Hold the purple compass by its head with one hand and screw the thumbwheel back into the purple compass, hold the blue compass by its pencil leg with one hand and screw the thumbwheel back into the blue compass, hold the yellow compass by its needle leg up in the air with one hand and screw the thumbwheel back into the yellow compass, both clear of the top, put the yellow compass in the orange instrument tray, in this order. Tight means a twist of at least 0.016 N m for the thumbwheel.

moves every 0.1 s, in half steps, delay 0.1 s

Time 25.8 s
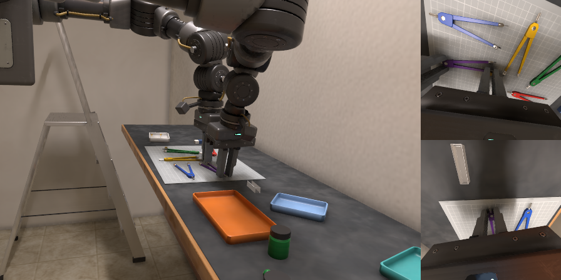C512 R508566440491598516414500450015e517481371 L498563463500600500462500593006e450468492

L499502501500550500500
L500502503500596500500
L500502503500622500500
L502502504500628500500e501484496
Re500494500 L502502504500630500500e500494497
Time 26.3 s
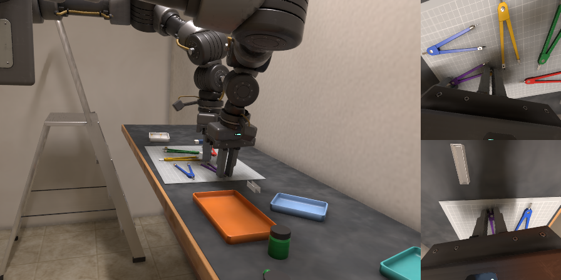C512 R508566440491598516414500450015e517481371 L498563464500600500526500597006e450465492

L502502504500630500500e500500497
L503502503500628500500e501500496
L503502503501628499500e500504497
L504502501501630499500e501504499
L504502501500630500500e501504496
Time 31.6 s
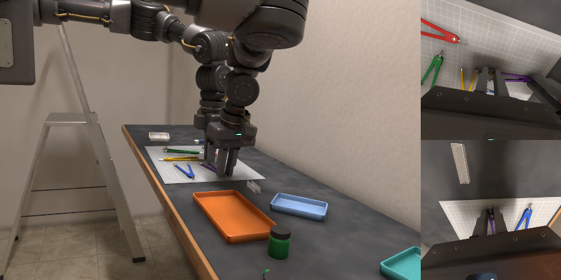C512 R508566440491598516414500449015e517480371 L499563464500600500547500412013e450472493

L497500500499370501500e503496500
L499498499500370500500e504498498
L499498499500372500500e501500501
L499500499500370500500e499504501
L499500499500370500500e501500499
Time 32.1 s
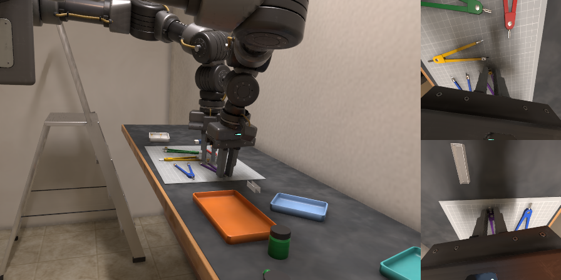C512 R508566440491598516414500449015e517480371 L499563464500600500600500503013e450471493

L499500499500370500500e501498499
L500500500500370500500e501502499
L499500499499370501500e501500499
L500500500499370501500e503498497
L500498500500372500500
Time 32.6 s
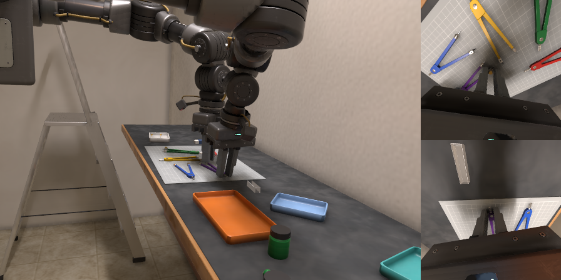C512 R508566440491598516414500449015e517480371 L498563464500600500540500592013e450472493

L500500500500378500500e500516503
L500500500500420500500
hold
hold
hold
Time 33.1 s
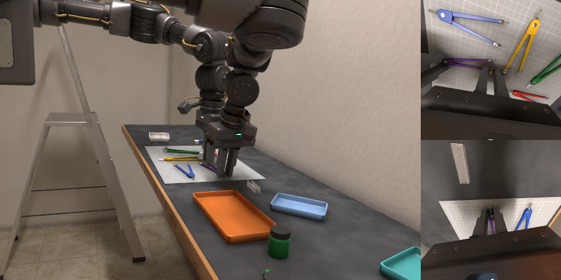C512 R508566440491598516414500449015e517480371 L498563464500600500462500592013e450474493

L500500500500500500486
hold
hold
hold
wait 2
L499500499500508500500
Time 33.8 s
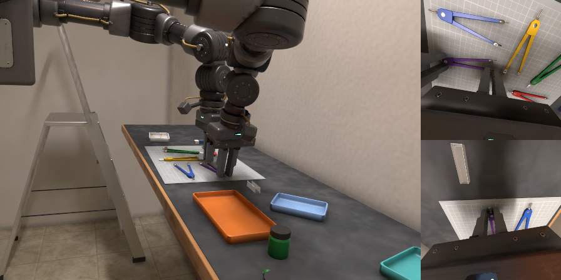C512 R508566440491598516414500449015e517480371 L499563464500600500462500592006e450474493

L499500499500550500500
L500500500500596500500
L500500500500624500500
L500500500500628500500
L500500500500628500500e505466491
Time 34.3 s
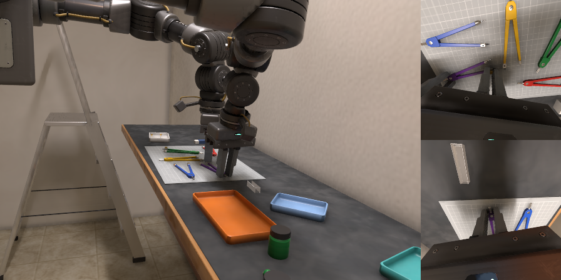C512 R508566440491598516414500449015e517480371 L498563464500600500516500599006e450471493

L500500500500628500500
L500500500500628500500
L500500500500628500500e501490496
L500500500500628500500e501498501
L501500501500628500500e501498501
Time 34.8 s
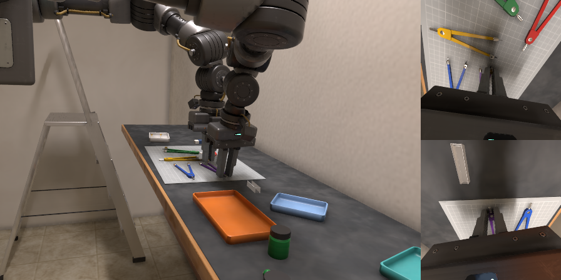C512 R508566440491598516414500450015e517480371 L498563463500600500596500529006e451464490

L501500501500630500500e501498499
L500500500500630500500e501498501
L500500500500630500500e501498501
L500500500500630500500e501500501
L500500500500630500500e502504504
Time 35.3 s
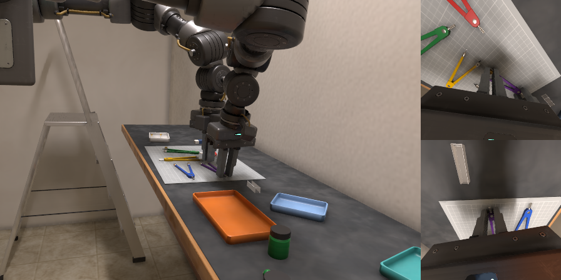C512 R508566440491598516414500450015e517480371 L498563464500600500569500427006e451464490

L500500500499630499500e499504507
L500500500499630499500e499500504
L500500500500630500500e501500501
L500500500500630500500e500502497
L500500497500622500500e501502501
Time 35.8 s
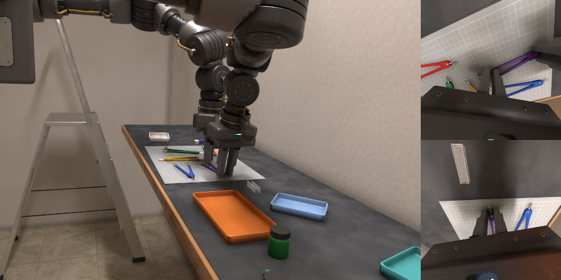C512 R508566440491598516414500450015e517480371 L499563464500600500464500407006e451464490

L500500497500578500500
L500500500500534500500
hold
hold
hold
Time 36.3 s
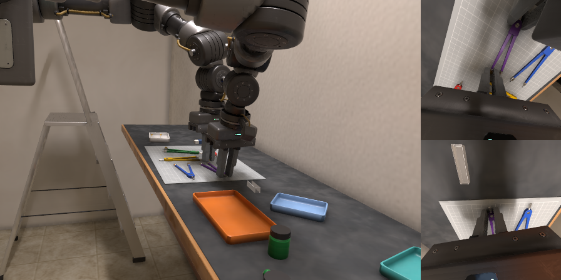C512 R508566440491598516414500449015e517480371 L498563464500600500419500442006e451464490

L501500499500500500510
L500500497500500500507
hold
hold
L500500503499472499500
L500500503499426499500
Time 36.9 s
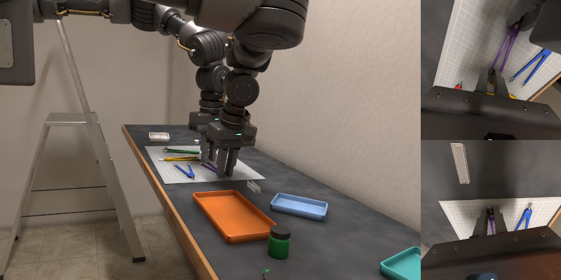C512 R508566440491598516414500449015e517480371 L499563463500600500419500442013e451464490

L500500503500388500500
L499500499500374500500
L499500499500370500500
L500500500500370500500e499518504
L499500501501370501500e501506496
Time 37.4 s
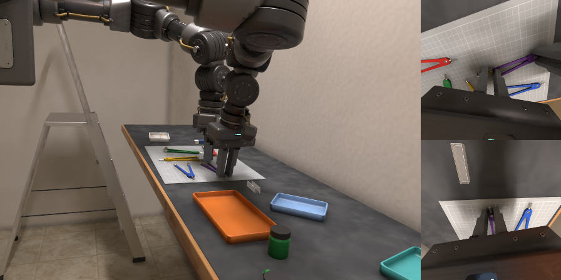C512 R508566440491598516414500449015e517480371 L499563463500600500493500400013e450471493

L500498500501372501500e500502494
L499500499500372500500e500502500
L500500500500370500500e497500500
L500500500500370500500e499498499
L500500500500370500500e499498499
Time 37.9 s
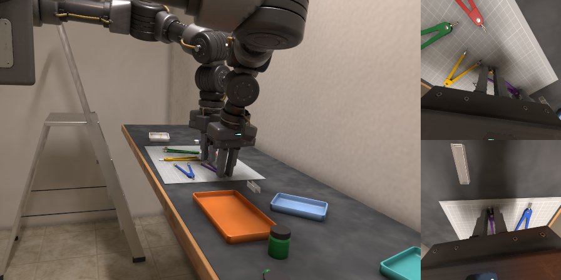C512 R508566440491598516414500449015e517480371 L498563464500600500587500450013e450472493

L500498500500370500500e500498500
L500498500500372500500e500500500
L500500500500370500500e501500499
L500500500500370500500e501502499
L499500499500370500500e497498500
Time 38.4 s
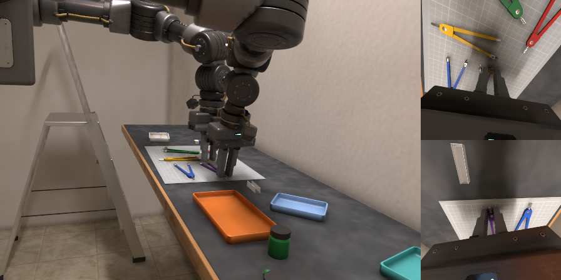C512 R508566440491598516414500449015e517480371 L499563464500600500583500556013e450472493

L499500499500370500500e500500500
L499500501500370500500e499500501
L500500500500370500500
L500500500500398500500e499512501
L500500500500444500500
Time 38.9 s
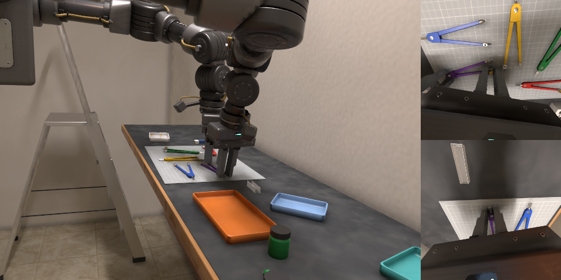C512 R508566440491598516414500449015e517480371 L499563463500600500486500599013e450473493

hold
L500500500
hold
L499500501500500500486
hold
hold
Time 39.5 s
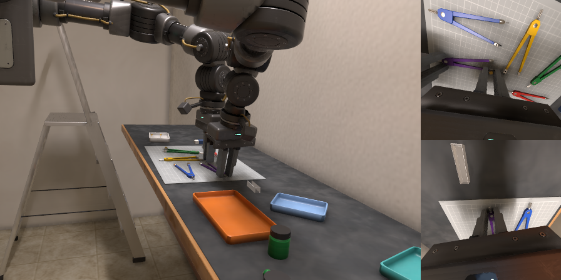C512 R508566440491598516414500449015e517480371 L499563464500600500462500592013e450474493

L499500499
L499500499500510500500
L500500500499550499500
L500500500499596499500
L500500500500622500500e502466491
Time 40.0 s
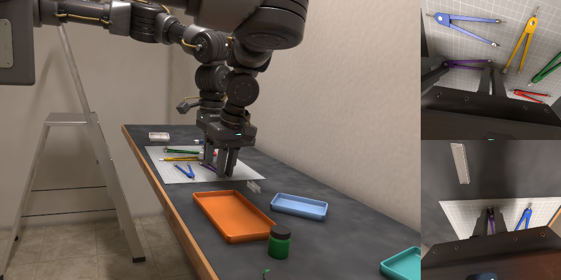C512 R508566440491598516414500449015e517480371 L498563464500600500474500597006e450473493

L500500500501628501500
L500500500500630500500
L501500501500630500500
L500500503500628500500e503480494
R500500500500500500500 L500500503500628500500e501490496
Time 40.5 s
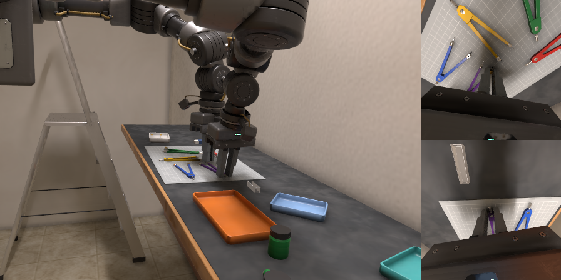C512 R508566440491598516414500450015e517480371 L498563464500600500574500567006e451465491

L501500501500628500500e501498499
L501500501501628499500e500502500
L501500501501628499500e500506503
L501500501500628500500e500506500
L500500500500628500500e500500497
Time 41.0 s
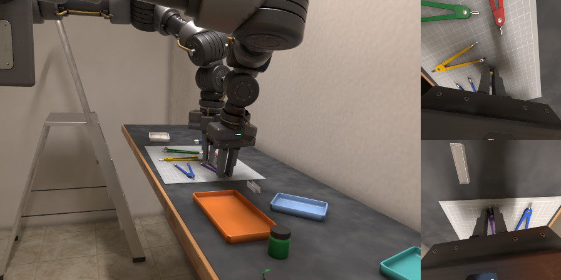C512 R508566440491598516413500450015e517480371 L499563464500600500593500463006e451465490

L500500500500630500500e501494496
L499500499500630500500e501498499
L500500497500630500500e501500499
L501500499500630500500e501502499
L501500499500628500500e501502499
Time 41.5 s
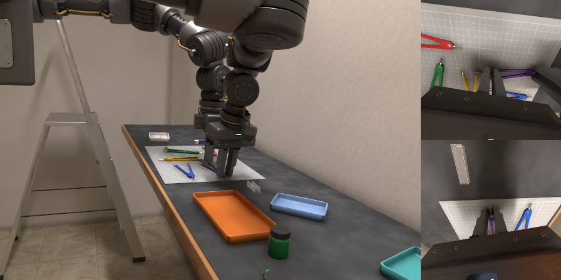C512 R508566440491598516414500450015e517480371 L499563464500600500507500400006e451464490

L499500499499628499500e499498504
L499500499499622499500e499494501
L499500499500580500500
L500500497500534500500
hold
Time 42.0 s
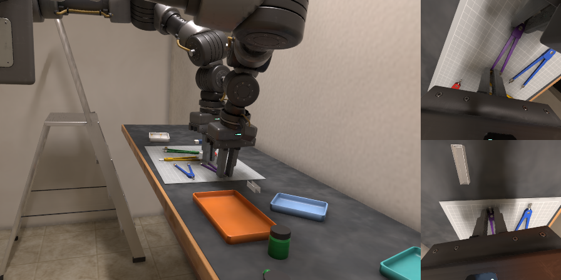C512 R508566440491598516414500450015e517480371 L499563463500600500420500439006e451464490

hold
L500500500
L500500500500498500510
L500500500500498500507
hold
hold
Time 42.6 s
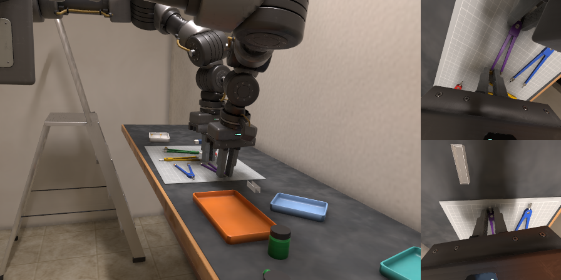C512 R508566440491598516414500450015e517480371 L499563463500600500419500442013e451463489

L500500500500474500500
L500500500500426500500
L499500501500388500500
L500500503500372500500
L499500501500370500500
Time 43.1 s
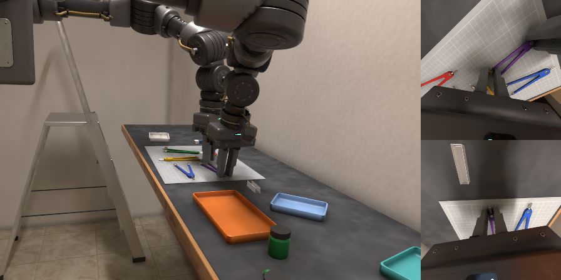C512 R508566440491598516414500450015e517480371 L499563463500600500460500408013e451467491

L499500501500370500500e500524508
L500500500500372500500e499514504
L500500500500370500500e501504501
L500500500500372500500e499500501
L500498500500372500500e503498500
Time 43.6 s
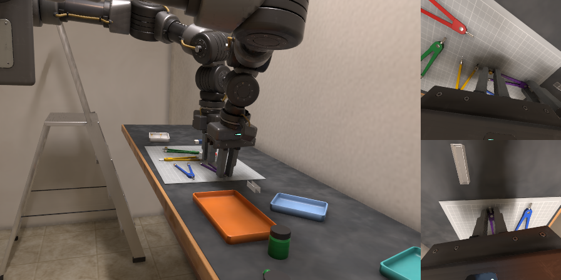C512 R508566440491598516414500450015e517480371 L499564464500600500566500424013e450472493

L500498500500370500500e503502500
L499500499500370500500e503504500
L499500499500370500500e504500498
L499500499500372500500e501498499
L500500500500370500500e499498499
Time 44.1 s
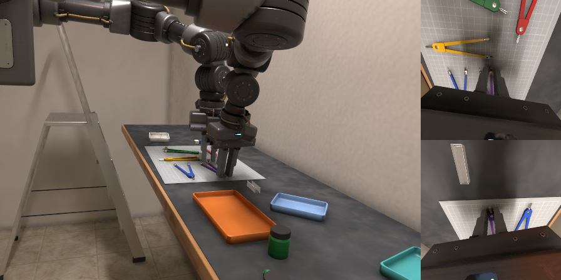C512 R508566440491598516414500450015e517480371 L499563463500600500597500526013e450472493

L499500501499370501500e503502500
L499500501499372501500e503502500
L500500500500372500500e501500499
L500498500500370500500e501508501
L499498499500370500500
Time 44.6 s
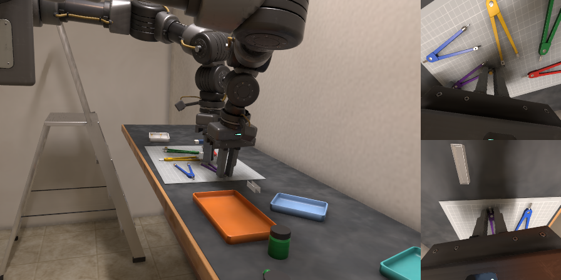C512 R508566440491598516414500450015e517480371 L499564464500600500519500598013e450472493

L500500500500398500500
L500502500500446500500
hold
L499500499500498500500
hold
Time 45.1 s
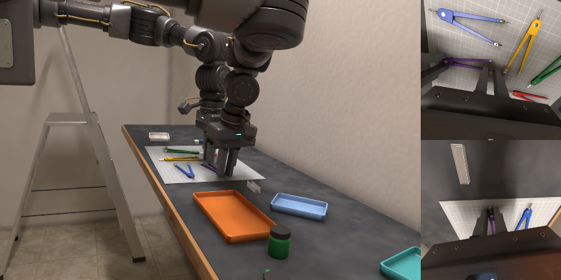C512 R508566440491598516414500450015e517480371 L499563463500600500462500592013e450476493

hold
L499500501500500500486
hold
L500500500
hold
hold
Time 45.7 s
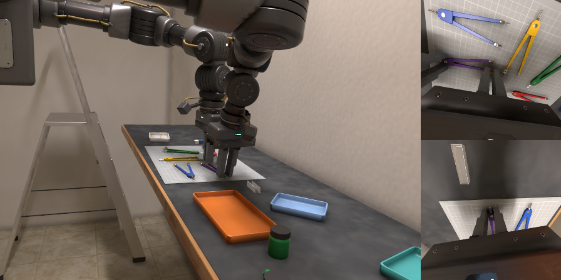C512 R508566440491598516414500450015e517480371 L498563464500600500462500592007e450476494

hold
L500500500500510500500
L500500500500550500500e503484497
L500500500500596500500
L500500500500622500500
L500500500500628500500e505466491
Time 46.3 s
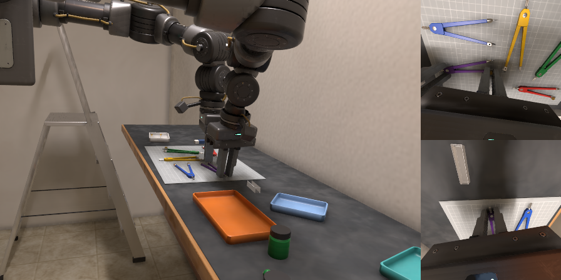C512 R508566440491598516414500450015e517480371 L498563464500600500494500600006e450473493

L500500500500628500500
L500500500500628500500
L501500499500628500500
L501500499500628500500e504482493
L500500500501628499500e501490499
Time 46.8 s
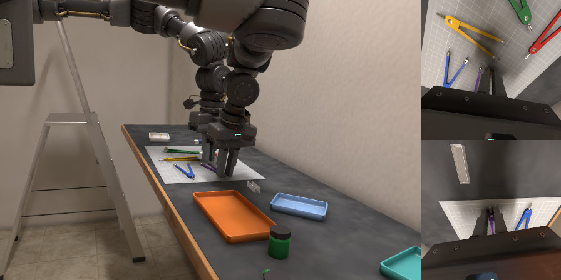C512 R508566440491598516414500450015e517480371 L499563464499600500587501550006e451466491

L500500500499628499500e499498501
L500500500499628499500e499500504
L501500499500630500500e501500499
L501500499500630500500e501500496
L501500499500630500500e501502501
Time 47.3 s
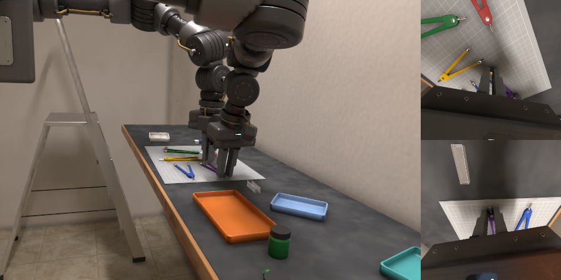C512 R508566440491598516414500450015e517480371 L499563464500600500583500444007e451464490

L501500499499628499500e499498501
L500500500499630499500e499496501
L500500500500630500500e501500501
L499500499500628500500e500504503
L499500499500628500500e500502503
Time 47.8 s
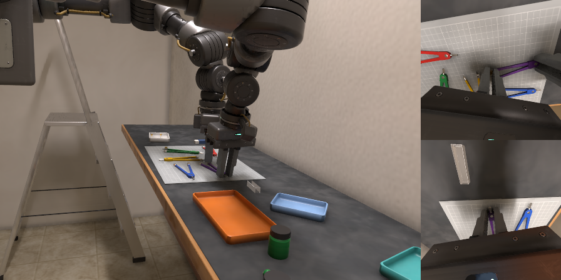C512 R508566440491598516414500450015e517480371 L499563464500600500485500401006e451464490

L500500500500622500500e500502503
L500500500500580500500
hold
hold
hold
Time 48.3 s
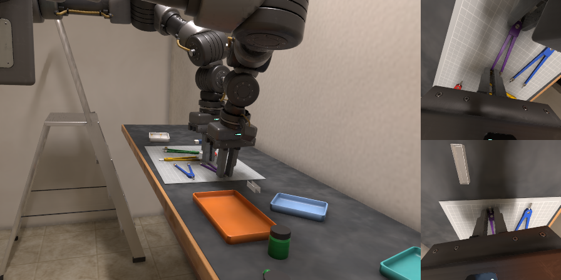C512 R508566440491598516414500450015e517480371 L499564463500600500419500441006e451464490

L500500500499500501510
L500500500500500500507
L500500500500500500500
hold
L500498500500492500500
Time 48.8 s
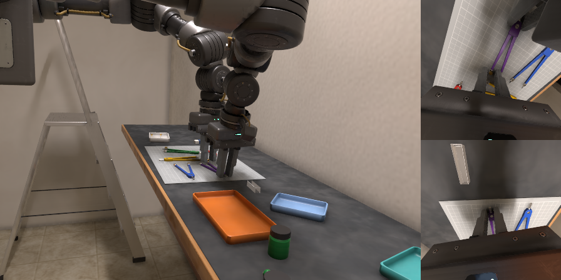C512 R508566440491598516414500450015e517480371 L499564463500600500419500442016e451464490

L500500500500450500500
L500500500500404500500
L499500501500378500500
L500500500500372500500
L499500501500372500500
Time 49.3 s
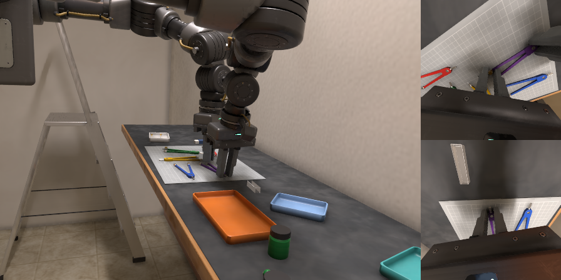C512 R508566440491598516414500450015e517480371 L499563463500600500471500404014e451468492

L500500500500372500500e499516504
L499500501500372500500e500502503
L500500500500372500500e501492499
L499500499500370500500e503500500
L499500499500370500500e500500500
